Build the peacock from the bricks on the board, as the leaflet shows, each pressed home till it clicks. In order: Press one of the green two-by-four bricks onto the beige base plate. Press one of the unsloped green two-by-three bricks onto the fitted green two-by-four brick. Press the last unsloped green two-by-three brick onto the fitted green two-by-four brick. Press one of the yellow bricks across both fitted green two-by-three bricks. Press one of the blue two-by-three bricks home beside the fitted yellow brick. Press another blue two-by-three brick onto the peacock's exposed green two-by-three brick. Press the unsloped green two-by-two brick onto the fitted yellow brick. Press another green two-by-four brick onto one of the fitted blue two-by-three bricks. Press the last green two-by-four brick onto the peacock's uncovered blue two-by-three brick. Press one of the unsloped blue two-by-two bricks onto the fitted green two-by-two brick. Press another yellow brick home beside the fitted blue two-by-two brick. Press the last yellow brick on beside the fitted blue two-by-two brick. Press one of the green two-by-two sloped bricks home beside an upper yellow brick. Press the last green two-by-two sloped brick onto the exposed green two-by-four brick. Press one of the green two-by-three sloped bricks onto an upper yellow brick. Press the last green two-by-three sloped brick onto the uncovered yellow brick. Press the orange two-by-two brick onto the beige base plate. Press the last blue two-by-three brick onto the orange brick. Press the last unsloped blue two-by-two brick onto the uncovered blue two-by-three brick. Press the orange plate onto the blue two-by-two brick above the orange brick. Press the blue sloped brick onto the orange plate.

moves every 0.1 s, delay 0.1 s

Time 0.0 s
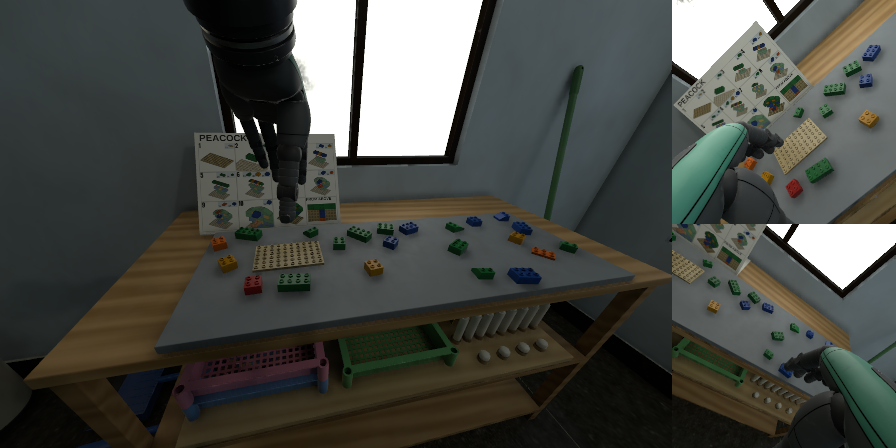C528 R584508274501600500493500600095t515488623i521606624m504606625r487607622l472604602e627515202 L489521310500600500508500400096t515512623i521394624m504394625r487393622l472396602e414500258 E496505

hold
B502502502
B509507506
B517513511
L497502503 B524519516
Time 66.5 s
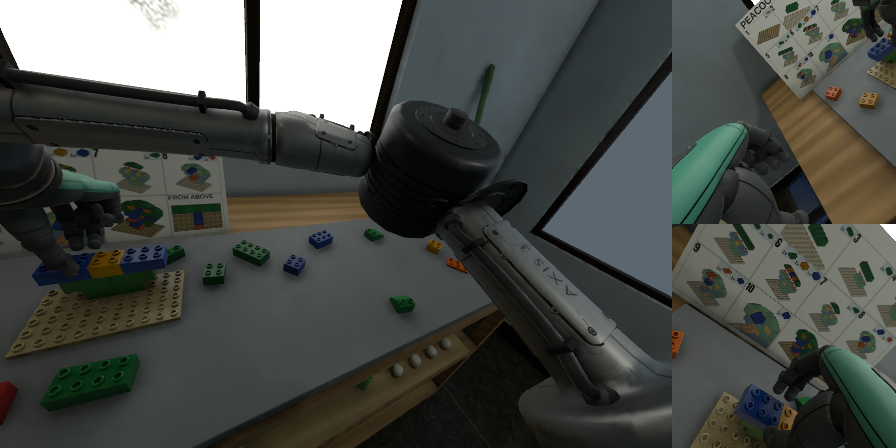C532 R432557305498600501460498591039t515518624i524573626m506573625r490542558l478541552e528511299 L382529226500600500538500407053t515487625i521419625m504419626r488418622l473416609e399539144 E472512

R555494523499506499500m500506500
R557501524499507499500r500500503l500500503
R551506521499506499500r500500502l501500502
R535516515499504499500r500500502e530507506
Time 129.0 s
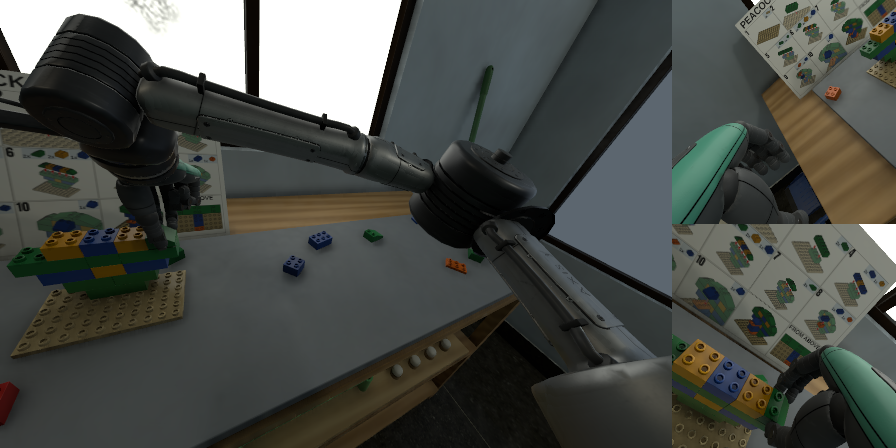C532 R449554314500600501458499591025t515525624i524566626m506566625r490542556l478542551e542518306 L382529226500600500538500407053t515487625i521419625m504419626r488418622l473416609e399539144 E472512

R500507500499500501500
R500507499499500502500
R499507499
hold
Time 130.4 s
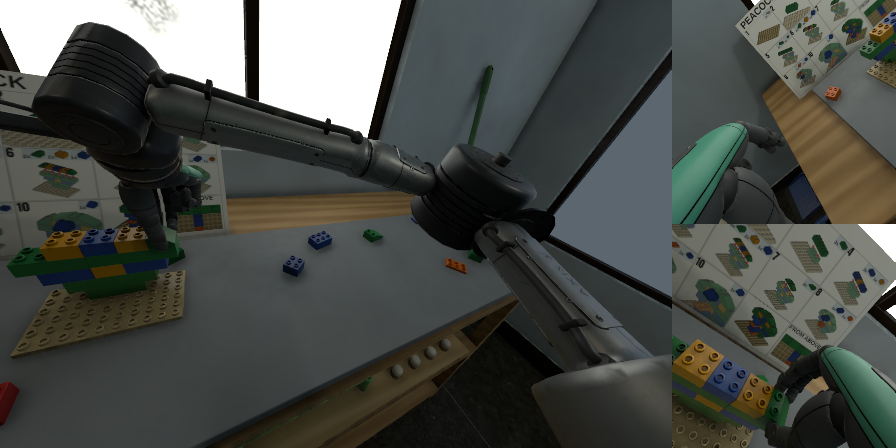C532 R448554314498600501458498591025t515525624i523566626m506566625r490542556l478542551e543519307 L382529226500600500538500407096t515512623i524394624m506394626r490460570l478462562e398539144 E472512

R499506500t502512497i499493498m499494498 L502501505500501500500t500495501i500509501m500505499r500500497l501499497
R500503500500500500500t499500500i500499500m500499500 L507501513500503500500t500490501i500514501m500511499
R500501500t500499500i500501500m500501500 L514503527500507500500t500489501i500515501m500511500
R500500500t500499500i500502500m501502500 L523504543500511500500t500487500i500512500m500513500r500500499l500500499
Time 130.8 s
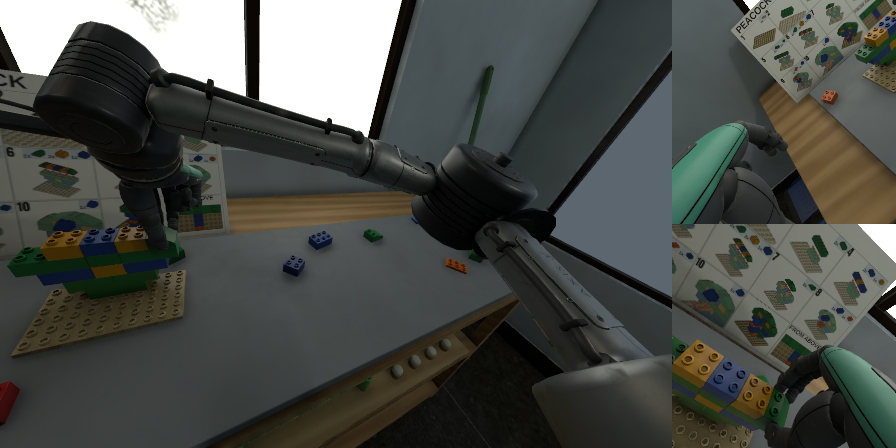C532 R449554314497600501459498591028t514523624i524567626m506567625r490542556l478542551e543519307 L385530232500600500533500406083t515503624i524407625m506403625r490460567l479461560e397537146 E472512

R502495500t500499500i500502500m500502500 L531505553500514500500t500488500i500511500m500513500
R505487500t500498500i500503500m500503500 L534505557500515500500t500488500i500505500m500512500
R517481501t501492500i500509500m500508500r500500503l500499503e516490500 L535505558501515500500t500494500i500505500m500505500
R534478503500499500500t501489500i500513500m500512500r500499504 L535506559501515499500t500495500m500504500
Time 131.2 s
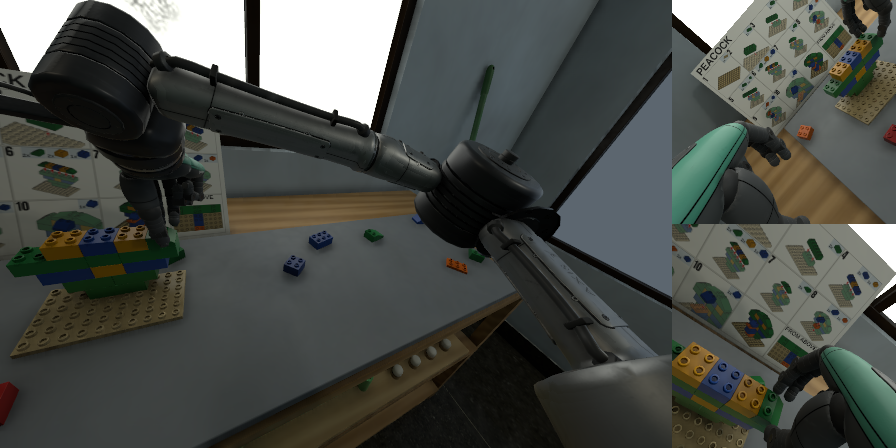C532 R454548314498600501458498591039t515519624i524573626m506573625r490542557l478541552e547516306 L401532259500600499509499400058t515490624i524417625m506417625r490460567l479461560e390528162 E472512

R550479504500498500500t501492500r500498508l501498506 L535506559501515499500t501494500i500505500m500503500r500500499e491482550
R562484505499498499500l500499504 L536505560501516500500t500499500i500501500m500502500e495480552
R568488504499498499500t500499500l500500503 L536505559501516500500t500495500i500503500m500503500
R570489504499498499500r500500502l500500502 L535506559501515500500t500502500i500499500m501500500
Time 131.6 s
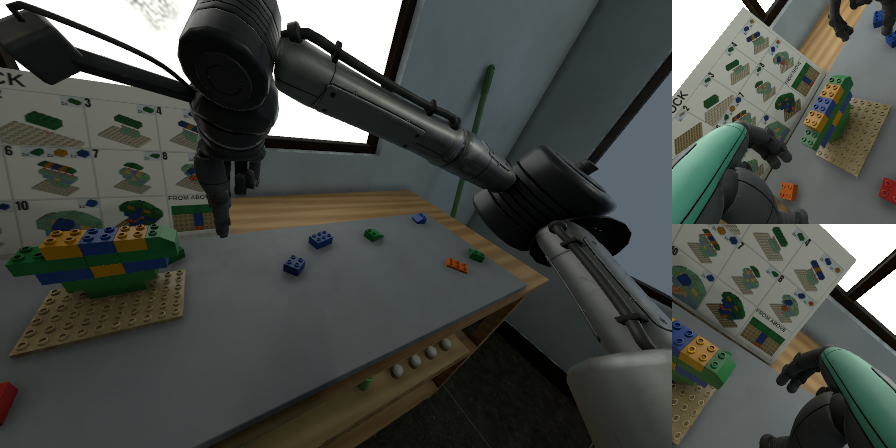C532 R477542316497600501456498590053t515513624i524582626m506581625r490540564l478540557e570517306 L414534282500600499488499401052t515486624i524420625m506419625r490460566l479461560e386520185 E472512

R570490504499498499500r500500502 L534507559501515500500
R570490505499498499500e564510473 L534506560502515500500i500498500m500499500e513493559
R570490505500498498500l501500501 L534505560502515500500t500501500e520492559
R571489504500498499500 L534505559501515500500e526495559
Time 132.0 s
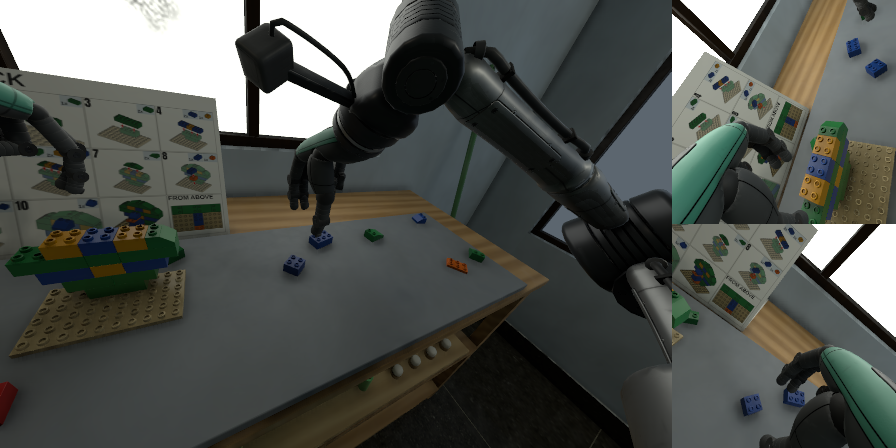C532 R507538318498600501453498589054t515512624i524582626m506581625r490540566l478540558e599522295 L429537308500600499466499406053t515488624i524419625m506419625r490460566l479461560e392516212 E472512

R571488504499497499500l500500501 L531510552501514500500e527501552
R571489504 L524519541502511500500e522506539
R570489504499498498500 L514528527502507500500
R570489503500498498500 L506537513
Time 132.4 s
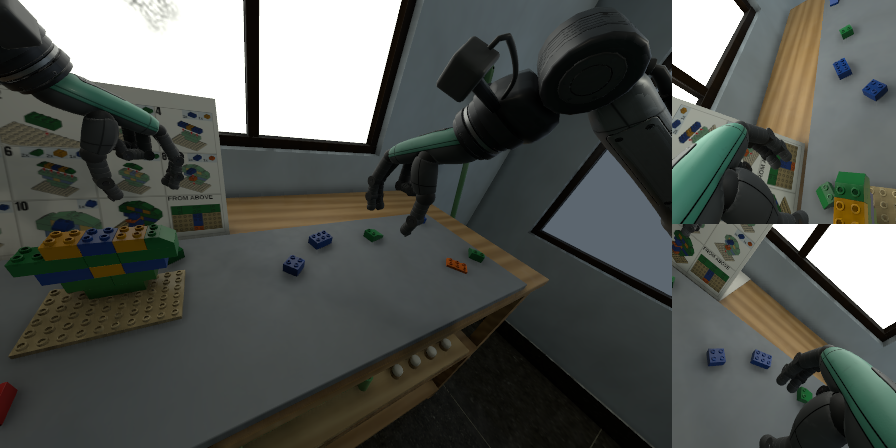C532 R537534319499600500450499587054t515512624i524582626m506581625r490540566l478540559e618529275 L439545326500600499450499413054t515488624i524419625m506419625r490460566l479461559e401518229 E472512

R569489504500498499500 L501542504
R567490504500498499500 L499543500
R556492503499498499500 L499537499
R539494502e505509487 L499526499e496508496
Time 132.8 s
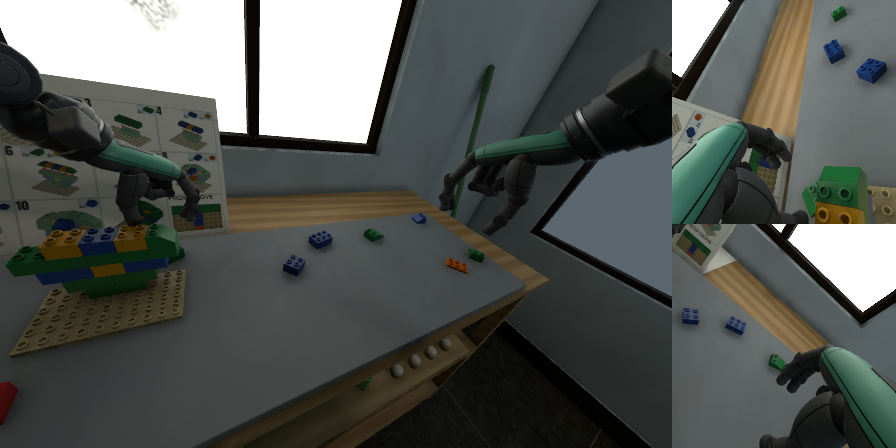C532 R564529321499600500448499585054t515512624i524582626m506581625r490540566l478540559e626535259 L440562327500600500450500413054t515488624i524419625m506419625r490460566l479461559e399527229 E472512

R521496501 L500514500
R508498500 L500505500
R502500500
L499500500
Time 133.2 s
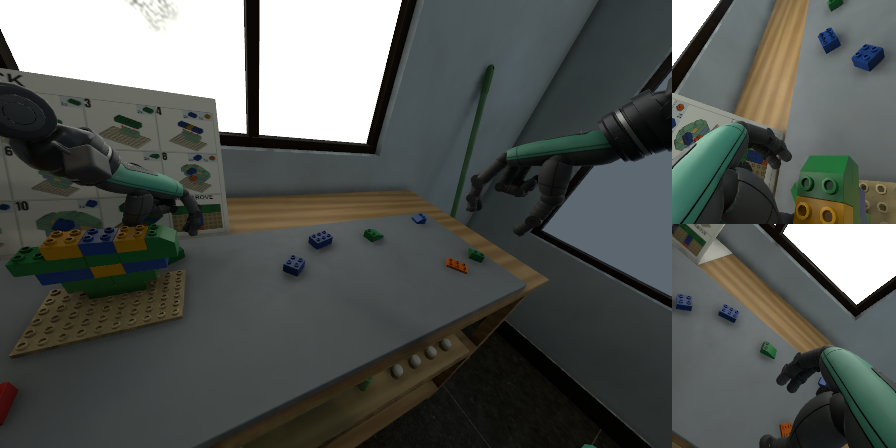C532 R570529321500600500447500585054t515512624i524582626m506581625r490540566l478540559e627537258 L440566327500600500450500413054t515488624i524419625m506419625r490460566l479461559e399528228 E472512

hold
L499503499t500495500i500505500m500505500
L496510499
L495516499t500495500i500505500m500505500
L497518499t500496500i500505500m500505500
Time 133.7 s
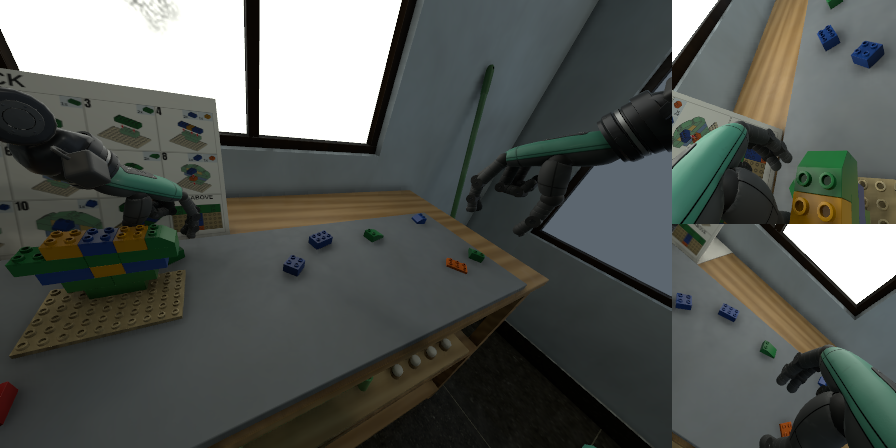C532 R570529321500600500447500585054t515512624i524582626m506581625r490540566l478540559e627537258 L439569327500600500450500413046t515484624i524423625m506423625r490460566l479461559e398530228 E472512

L500515499t500496500i500505500m500505500
L501508500t500496500i500505500m500505500
Lt500496500i500505500m500505500
Lt500496500i500505500m500505500
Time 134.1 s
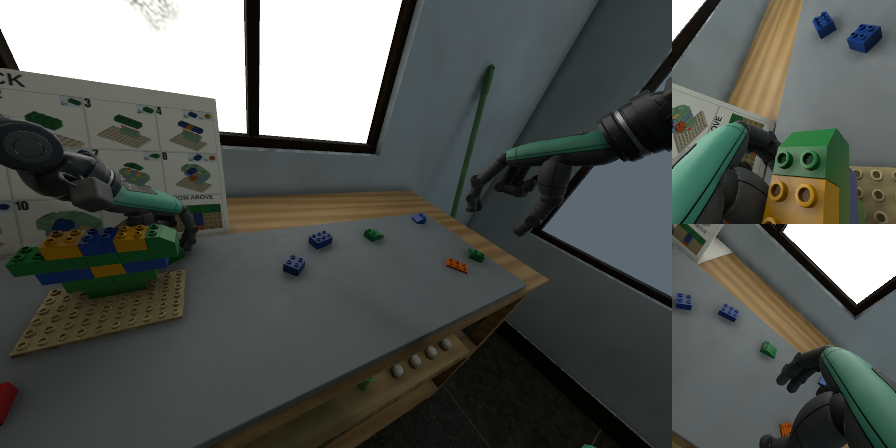C532 R570529321500600500447500585054t515512624i524582626m506581625r490540566l478540559e627537258 L438574327500600500450500413034t515479624i524429625m506430625r490460566l479461559e398532227 E472512

Lt500496500i500505500m500505500
Lt500496500i500505500m500505500
Lt500499500i500501500m501500500
Lt500490498i499504499m500503499r500499499l500500499
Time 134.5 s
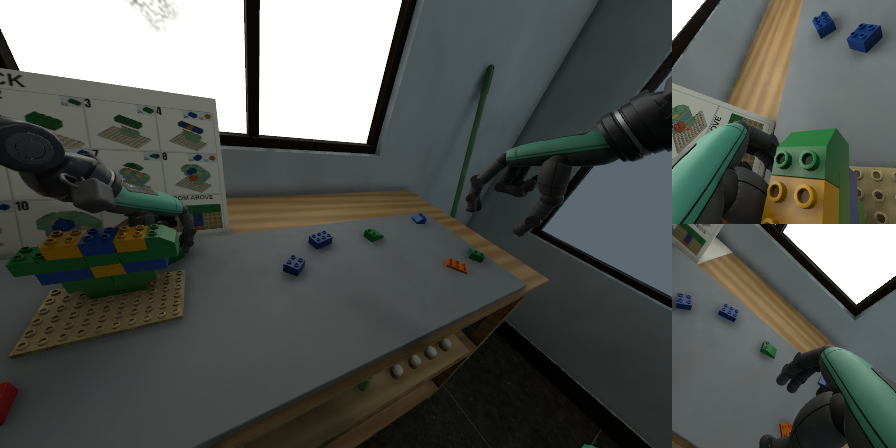C532 R570529321500600500447500585054t515512624i524582626m506581625r490540566l478540559e627537258 L438574327500600500450500413029t515478625i524433626m506433626r490460566l479461559e398532228 E472512

Lt501480495i499508498m500507497r500500497l500500497
Lt502475492i498512496m499511495l501500497
Lr500500497
L500495499t503476493i498514496m499513495r500500497l501499498
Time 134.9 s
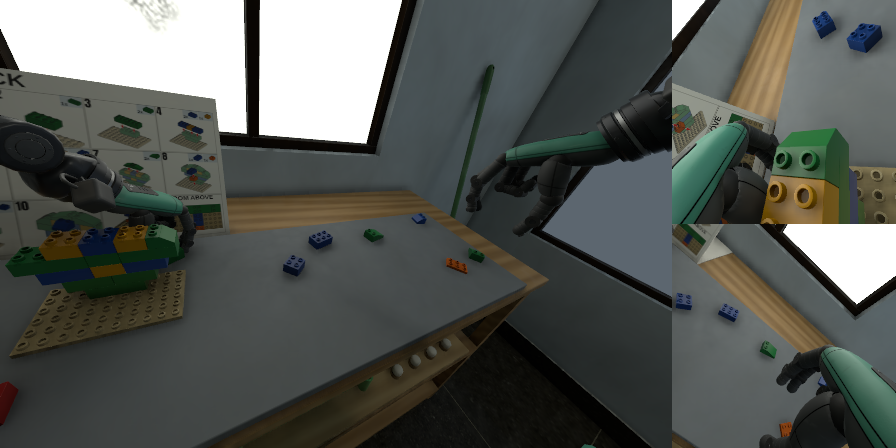C532 R570529321500600500447500585054t515512624i524582626m506581625r490540566l478540559e627537258 L438574327500600500450500413026t515475624i523434625m506434625r490460563l479461557e398532228 E472512

L500486499l501499498
L500469500r500500497l500500498
L500451500m500512496r500500497l500500498e505477504
L498444498500498500500
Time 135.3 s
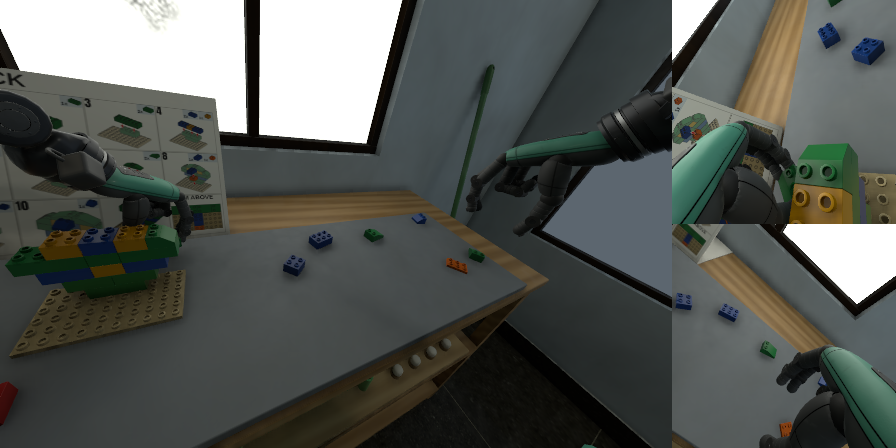C532 R570529321500600500447500585054t515512624i524582626m506581625r490540566l478540559e627537258 L438559327500600500451500413026t515475624i523434625m506434625r490460559l479460554e399526228 E472512

L494447494500493500500t502475492r500499497l500499498
L488460486500486500500
L481477476500477500500
L476491469500471500500r500499499l500499499e483488465
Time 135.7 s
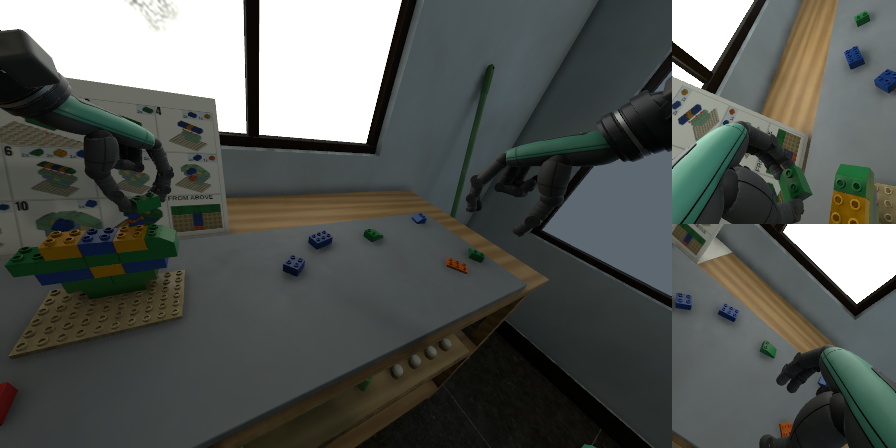C532 R570529321500600500447500585054t515512624i524582626m506581625r490540566l478540559e627537258 L433545321500600501469501405026t515475624i524434625m506434625r490459557l478459552e396518222 E472512

L473497467500469500500e485489464
L472498466500468500500e487493465
L473499466500467500500r499498499l500499499e491494469
L476502469499469500500
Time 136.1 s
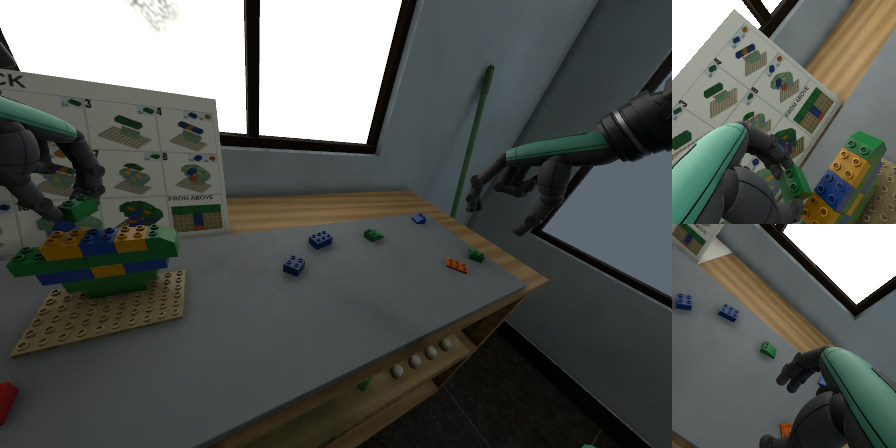C532 R570529321500600500447500585054t515512624i524582626m506581625r490540566l478540559e627537258 L422544306500600502517502401026t515475624i524434625m506434625r490458556l478458551e391515206 E472512

L481506475499474501500
L489510484499482501500
L497512493499491500500
L501509498499497500500
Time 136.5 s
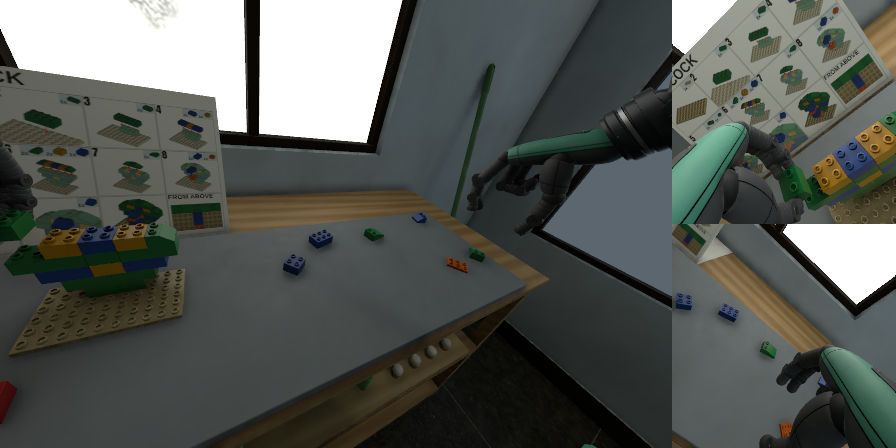C532 R570528321500600500448500585054t515512624i524582626m506581625r490540566l478540559e627537258 L417547298500600501544501410026t515475624i524434625m506434625r490457556l478458551e389515200 E472512

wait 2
L500500500
hold
L501502501
L503504502
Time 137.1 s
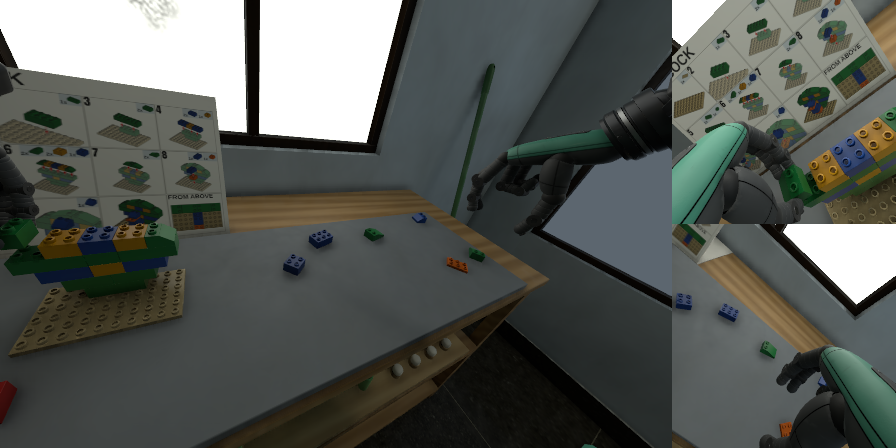C532 R570528321500600500447500585054t515512624i524582626m506581625r490540566l478540559e627537258 L417548298500600501544501410026t515475624i524434625m506434625r490457556l478458551e389516201 E472512

L504506503501500499500
L504506502
L502505501
L501504500
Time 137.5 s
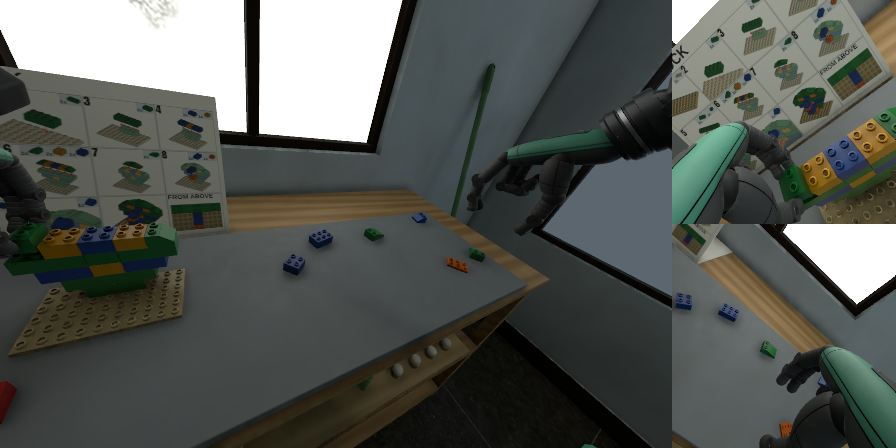C532 R570528321500600500448500585054t515512624i524582626m506581625r490540566l478540559e627537258 L418551299500600501544501410026t515475624i524434625m506434625r490457556l478458551e389516202 E472512

L501503500
L500503500
L500503500
L500503500
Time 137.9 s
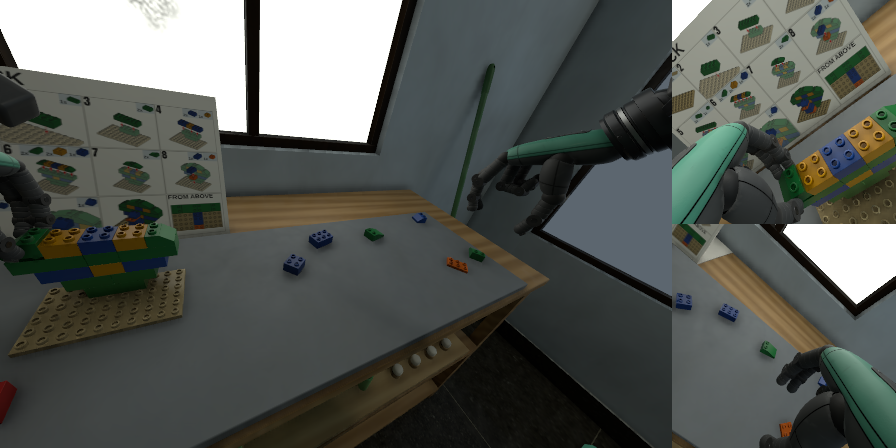C532 R570528321500600500447500585054t515512624i524582626m506581625r490540566l478540559e627537258 L418553300500600502544501410026t515475624i524434625m506434625r490457556l478458551e389517202 E472512

L501504500499500500500
L501506500t504475492
L501506500
hold
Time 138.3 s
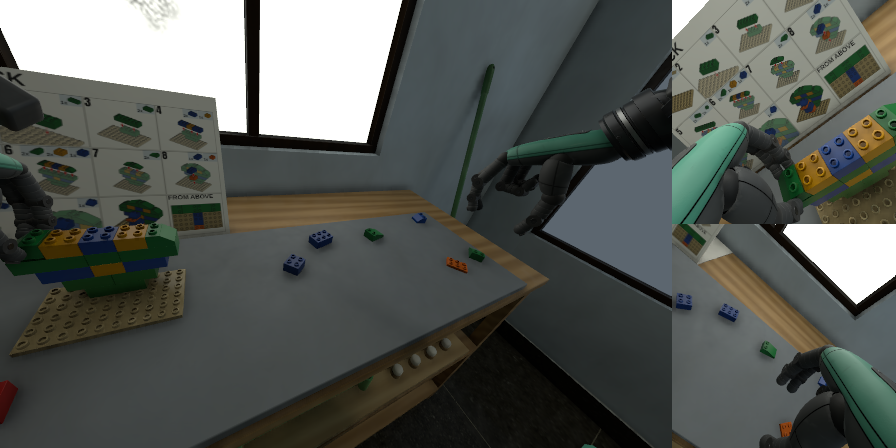C532 R570528321500600500447500585054t515512624i524582626m506581625r490540566l478540559e627537258 L418553300500600501544501410026t515475624i524434625m506434625r490457556l478458551e389517202 E472512

hold
L501507500
L500508500500500499500
L500508500500500498500
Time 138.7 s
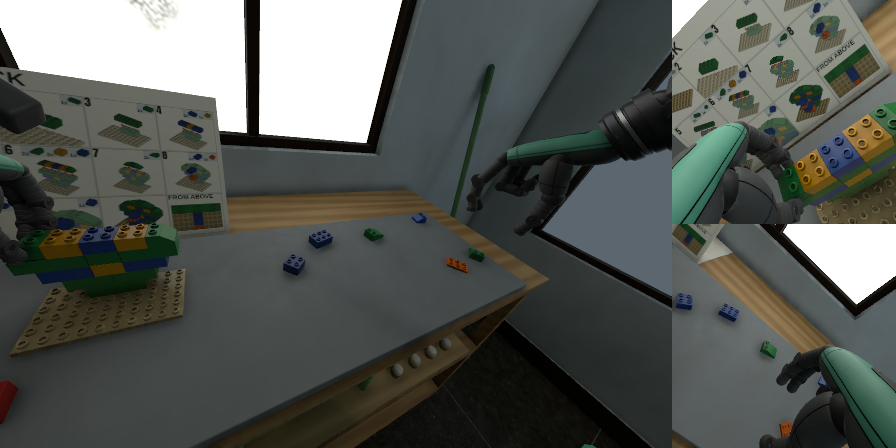C532 R570528321500600500447500585054t515512624i524582626m506581625r490540566l478540559e627537258 L418554300501600502544501410026t515475624i524434625m506434625r490457556l478458551e389518202 E472512

L500507500500499498500
hold
L501508500
hold
hold
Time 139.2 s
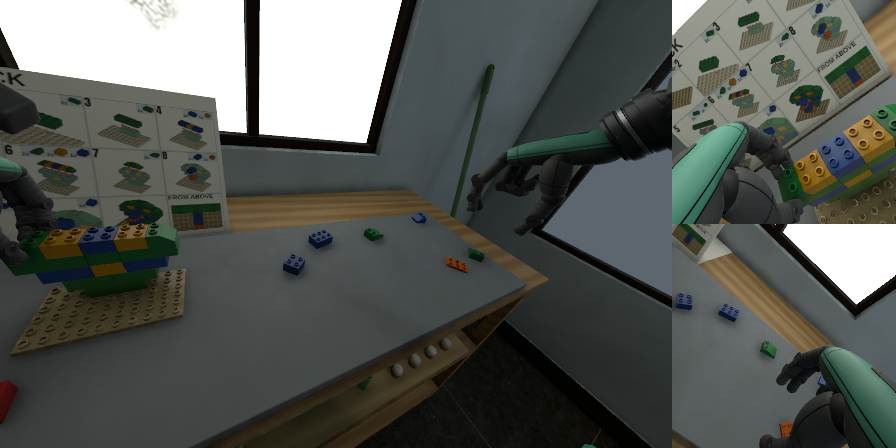C532 R570528321500600500447500585054t515512624i524582626m506581625r490540566l478540559e627537259 L418554300502600503545501411026t514475624i524434625m506434625r490457556l478458551e388518202 E472512

R496505508500499500500 L500504500t502487497i499506498m499506498
R491512517500498500500 L500502500500500500500t500501500i500501500m500501500e500497499
R483522531500497500500 L500501500i500499500m500499500
R477530542501497500500 L500499499t500501500i500498500m500498500
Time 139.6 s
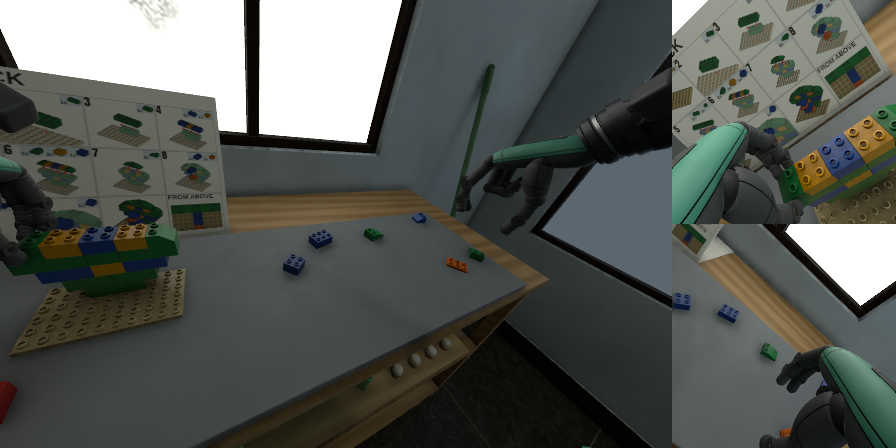C532 R566534328500600500445500584054t515512624i524582626m506581625r490540566l478540559e626536261 L418554300502600503545502411029t514477624i524434626m506433625r490457556l478458551e389517201 E472512

R474536548501496500500 L499493498t500501500i500498500m500498500
R473538550501496500500 L496485494t500502500i500497500m500498500
R473538550501496500500 L490478482t500508500i500491500m500491500r500501504l501502503
R473538549501496500500 L484475469500501500500t501511500i500487500m500487500l500501503
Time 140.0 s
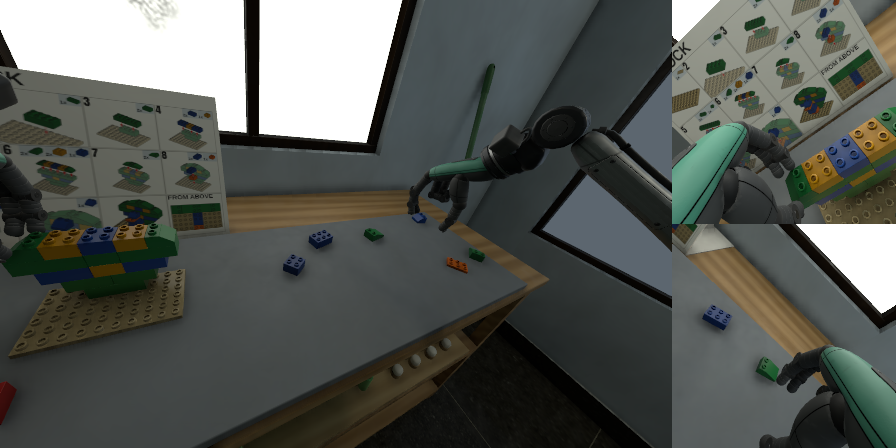C532 R554549350500600499440501580054t515512624i524582626m506581625r490540566l478540559e620532273 L416548296502600503545502411035t514480624i524429626m506429625r490457556l478458551e388517197 E472512

R473536548501495500500 L478478456499502500500t501508500i500490500r500502507l500501504
R475534545501496500500 L473483448499502500500l501503504
R481526534502497500500e481499523 L472486444499502501500r500500504l501502504
R488516522e488498513 L472486443498502501500r500500502l501501504
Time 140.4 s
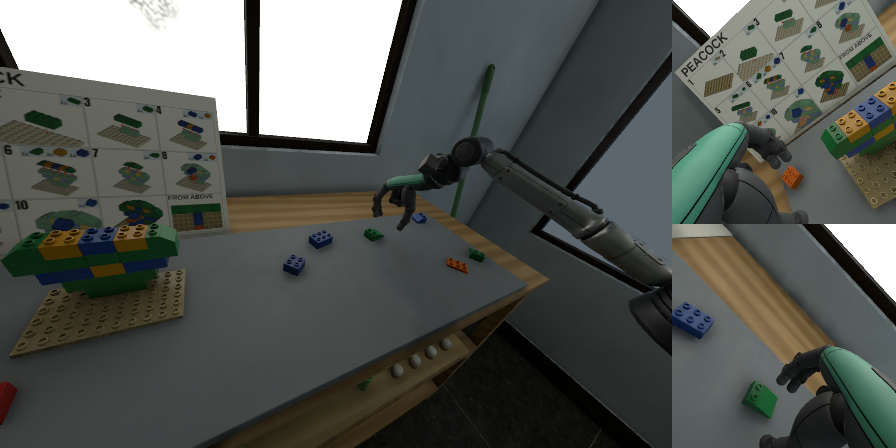C532 R544563368500600499435501576054t515512624i524582626m506581625r490540566l478540559e610532286 L406540275501600502543502410054t515488624i524419626m506419625r490459563l479461557e387522176 E472512

R495506510 L472485442498502500500r500500502
R499502503 L472486442499502500500
L472486443499502500500r500500501l500500501
L472486444498502500500r500501501
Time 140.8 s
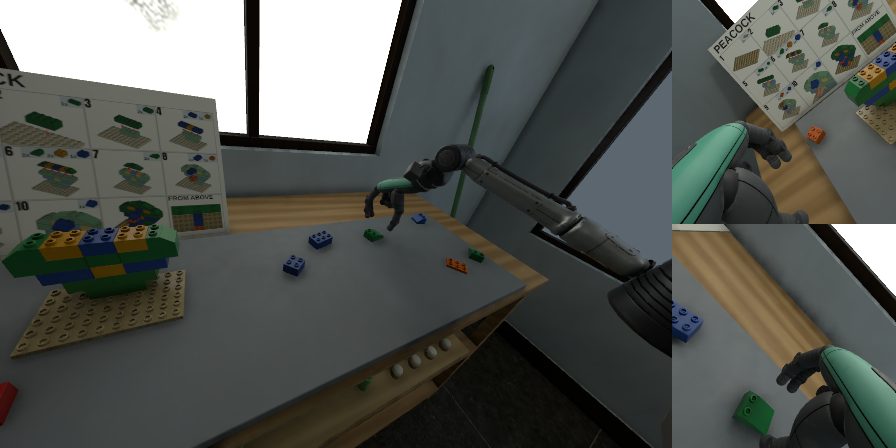C532 R543565371500600500435500576054t515512624i524582626m506581625r490540566l478540559e609532288 L393534247501600502540501408054t515488624i524419626m506418625r490459565l479461559e391532156 E472512

R500500500500500500500 L473486446498502500500
L475487450498502500500
L481490462499502501500
L488494476
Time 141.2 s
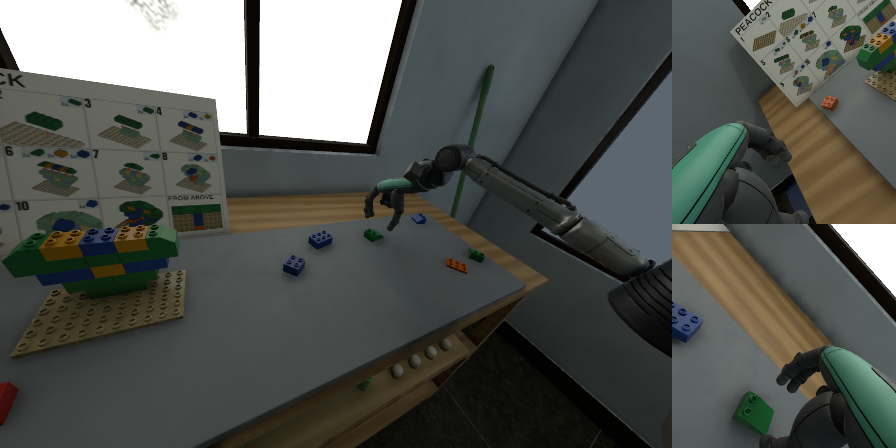C532 R543565371500600500435500576054t515512624i524582626m506581625r490540566l478540559e609532288 L384529230500600501538501407054t515488624i524419626m506418625r490460566l478461559e397538145 E472512

L494497489
hold
hold
hold
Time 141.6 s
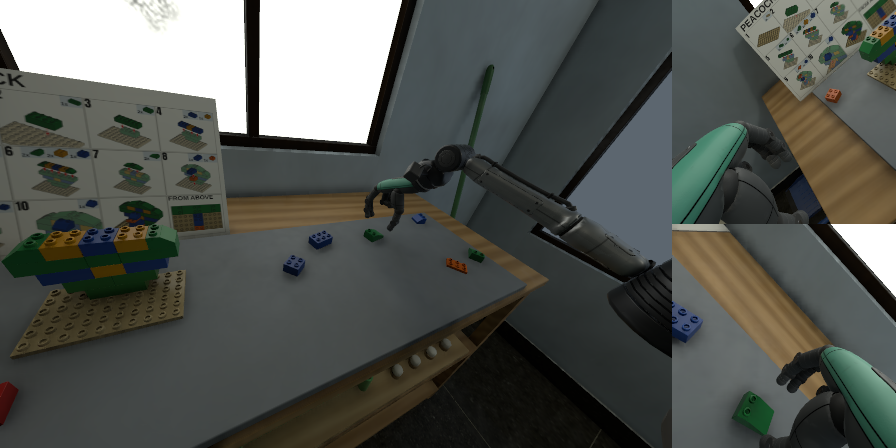C532 R543565371500600500435500576054t515512624i524582626m506581625r490540566l478540559e609532288 L383529227500600500537500407054t515488624i524419626m506418625r490460566l478461559e398539144 E472512

R499507496500499500500
R497514494500498500500
R498516496
R499514498
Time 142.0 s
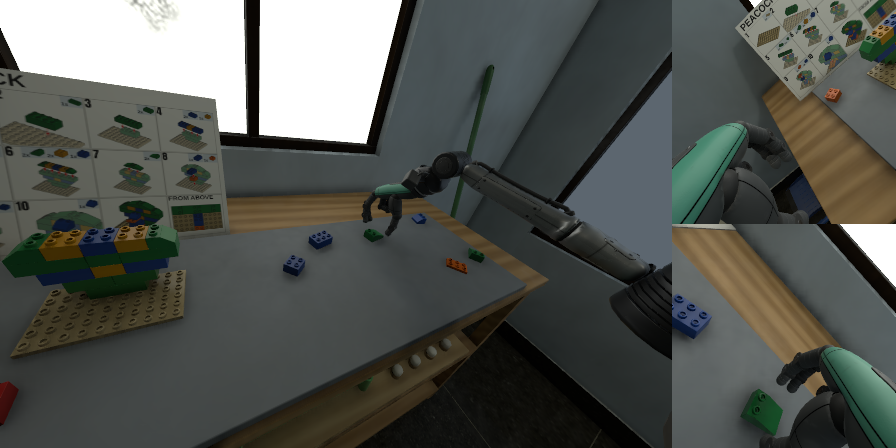C532 R542570370500600500434500575054t515512624i524582626m506581625r490540566l478540559e609533287 L383529227500600500537500407054t515488624i524419626m506418625r490460566l478461559e398539144 E472512

R500512499
R500509500
R500505500
hold
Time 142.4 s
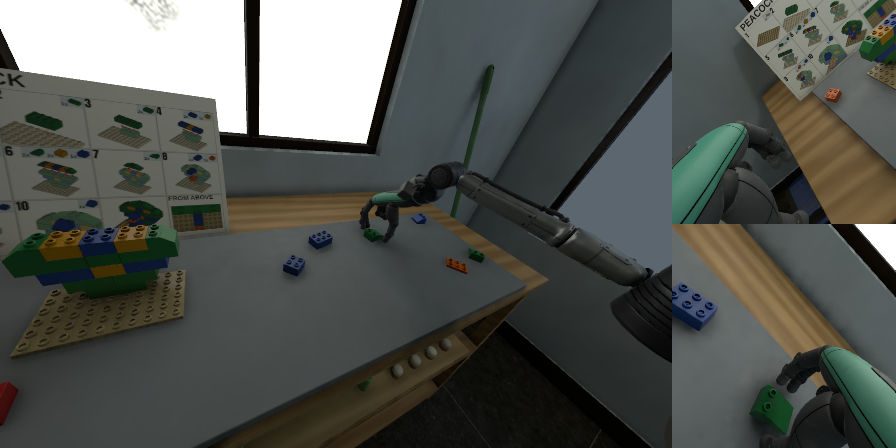C532 R542574370500600500434500575054t515512624i524582626m506581625r490540566l478540559e610534287 L383529227500600500537500407054t515488624i524419626m506418625r490460566l478461559e398539144 E472512

hold
Rt500503500i500497499m500497500
Rt500505500i500495499m500495500
Rt500505500i500495500m500495500
Rt500504500i500495500m500495500
Rt500504500i500496500m500495500
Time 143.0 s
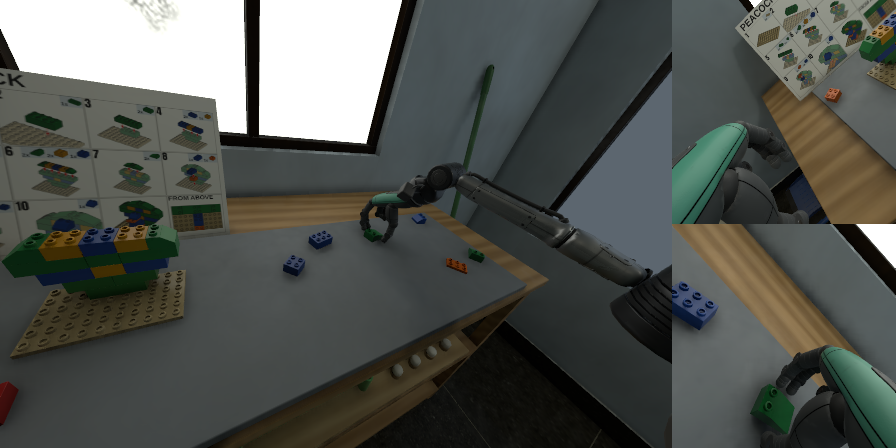C532 R542574370500600500434500575045t515517624i524577625m506576625r490540566l478540559e610534287 L383529227500600500537500407054t515488624i524419626m506418625r490460566l478461559e398539144 E472512

Rt500504500i500495500m500495500
Rt500504500i500495500m500495500
Rt500504500i500496500m500495500
Rt500504500i500495500m500495500
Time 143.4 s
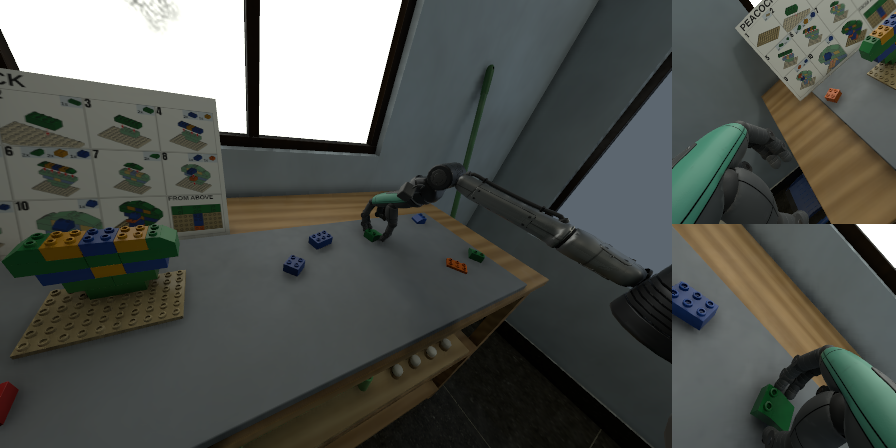C532 R542574370500600500434500575034t515521624i524571625m506570625r490540566l478540559e610534287 L383529227500600500537500407054t515488624i524419626m506418625r490460566l478461559e398539144 E472512

Rt500504500i500495500m500495500
Rt500504500m500495500
Rt500501500i500499500m500499500
Rt501512497i499496499m500495498r500500499l501500499
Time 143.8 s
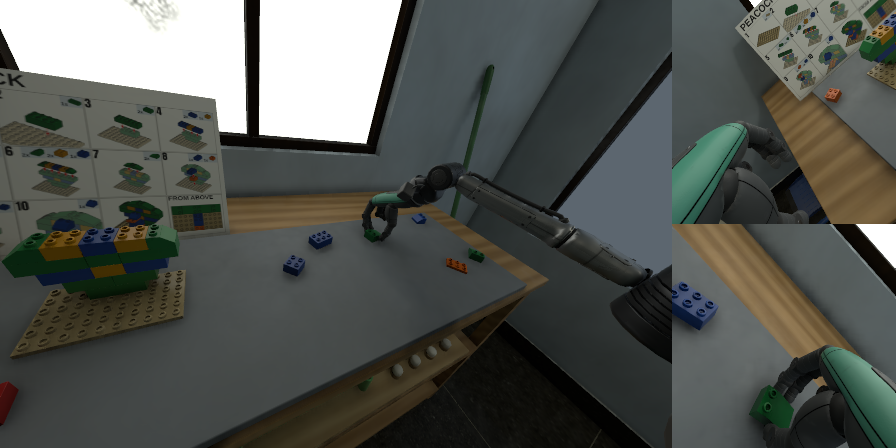C532 R542574370500600500434500575029t515523625i524567626m506566626r490540566l478540559e610534287 L383529227500600500537500407054t515488624i524419626m506418625r490460566l478461559e398539144 E472512

Rt502524493i499490497m499490495r500500497l501500498
Rt503531489i498486495m499486493
Rt502529490m499486494r500500497l501500497
Rt502530489i498485495m500485494r500500497
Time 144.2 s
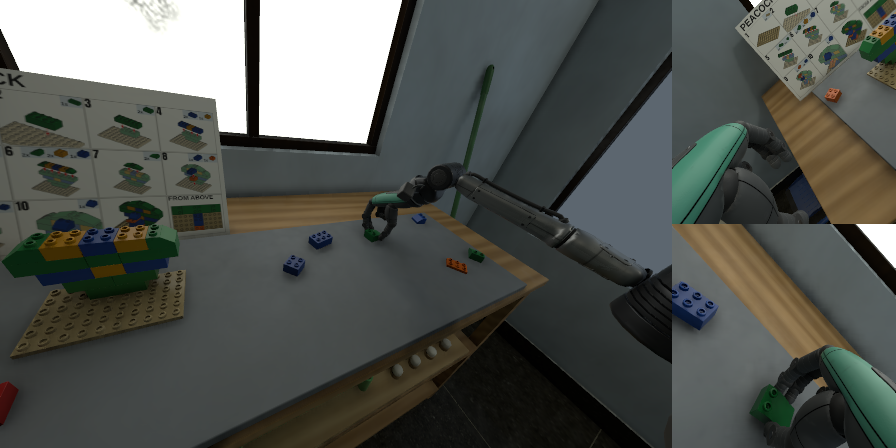C532 R542574370500600500434500575025t516525624i523567625m506566625r490540563l479540557e610534287 L383529227500600500537500407054t515488624i524419626m506418625r490460566l478461559e398539144 E472512

Rl500500498
Rr500500497l500500498
hold
Rr500500497l500501498
hold
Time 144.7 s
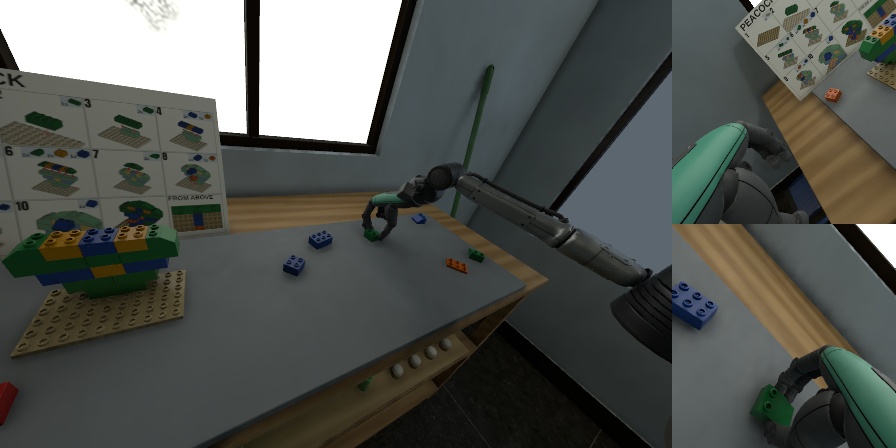C532 R542574370500600500434500575025t516526624i523566625m507566625r490540559l479540553e610534287 L383529227500600500537500407054t515488624i524419626m506418625r490460566l478461559e398539144 E472512

Rt502529490r500501498l500501498
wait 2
R499492499r499501499l500501499
R494484496
R482477489500501500500
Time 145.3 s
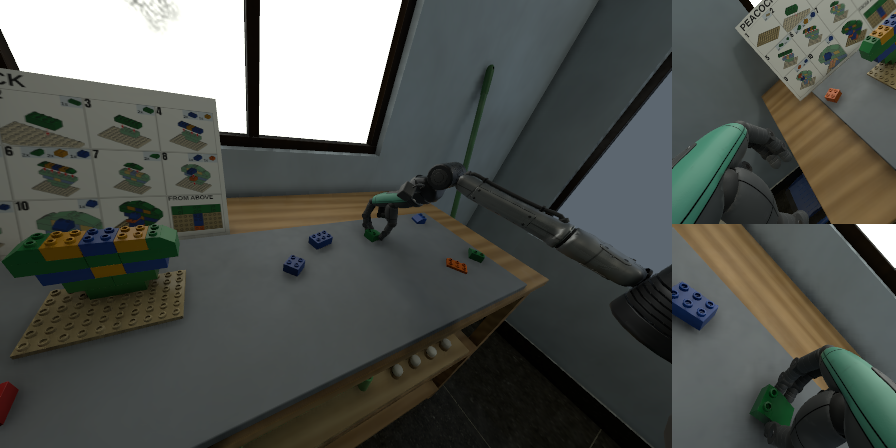C532 R541572369500600500434500575025t515525624i523566625m507566625r490541557l478541552e609533287 L383529227500600500537500407054t515488624i524419626m506418625r490460566l478461559e398539144 E472512

R468475482500502500500r500501499
R455477475500503500500
R447482470500504500500e486491513
R444485468500504500500
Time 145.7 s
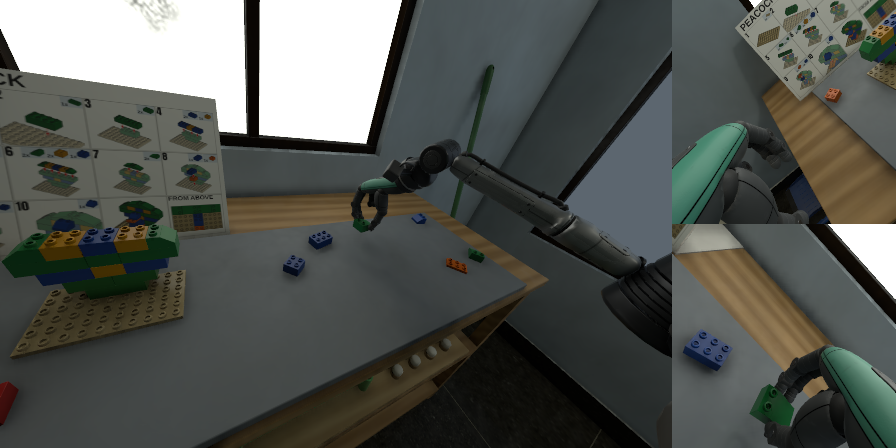C532 R523561358500600500437500578025t515526624i523566625m507566625r490542556l478542551e605530291 L383529227500600500537500407054t515488624i524419626m506418625r490460566l478461559e398539144 E472512

R443485468500504500500
R442485467500504501500
R443485467500504501500
R444485467499504500500e461484519
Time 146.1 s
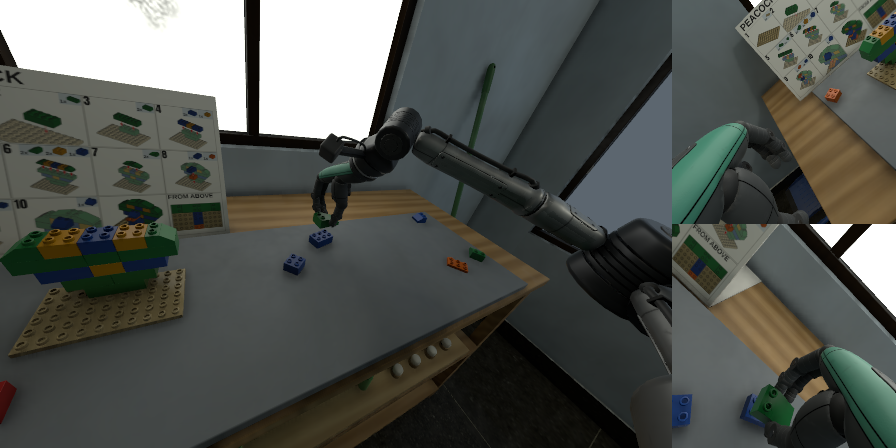C532 R499555344500600501442499582025t515526624i523566625m507566625r490542556l478542551e592526300 L383528227500600500537500407054t515488624i524419626m506418625r490460566l478461559e398539144 E472512

R443485467499504500500e456481517
R443485467500504500500e450482515
R443486467500504500500e448483511
R444486467500504501500
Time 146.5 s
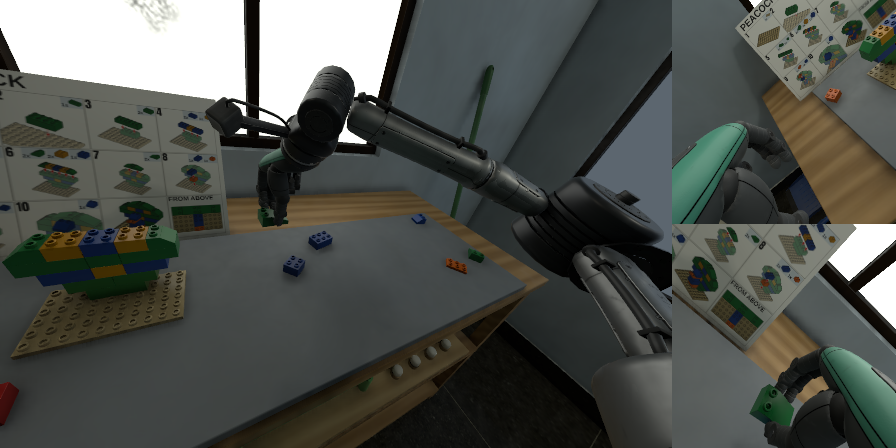C532 R477550332500600500447500585025t515526624i523566625m507566625r490542556l478542551e570518306 L382529227500600500537500407054t515488624i524419626m506418625r490460566l478461559e398539144 E472512

R444485467500504501500
R444485466500504501500e439484496
R445486467501504500500e440484490
R452493472501504500500e448487487
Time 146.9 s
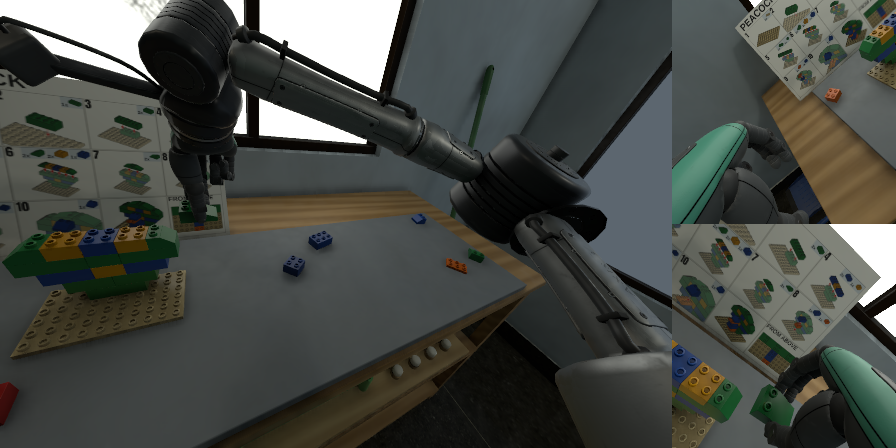C532 R450543316500600500453500588025t515526624i523566625m507566625r490542556l478542551e545511304 L383529227500600500537500407054t515488624i524419626m506418625r490460566l478461559e398539144 E472512

R462499478500503501500
R478505486
R491508494
R498506499
